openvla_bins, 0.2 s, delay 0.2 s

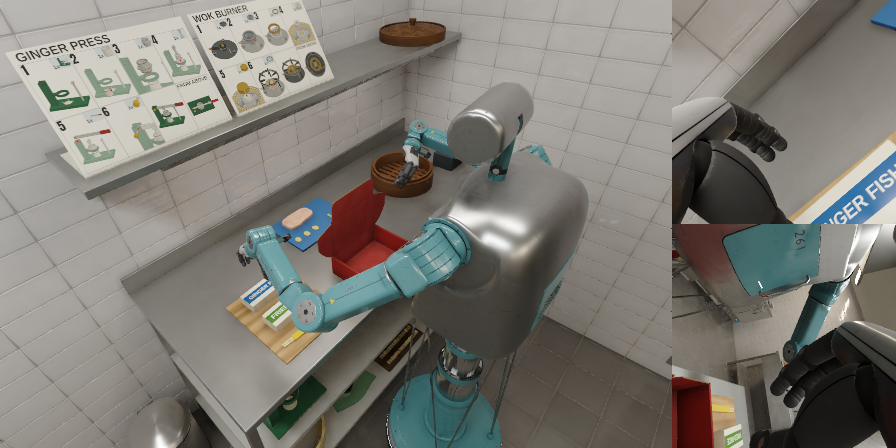R 227 -149 1375, -52 83 18, 8 26 -96, 34, tips 15 22 125, 21 71 126, 4 71 125. L -262 146 1249, 6 78 62, 73 39 -56, 88, tips 15 5 124, 21 -98 125, 4 -98 125. Base. Camera 1027, -6 -78 -62

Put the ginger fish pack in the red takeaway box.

128 128 128 128 128 128 90 128 128 128 128 128 128 128 128 128 128 128 128 128 128 128 235 128 128 128 128 128 128 128 128 128 129 124 129
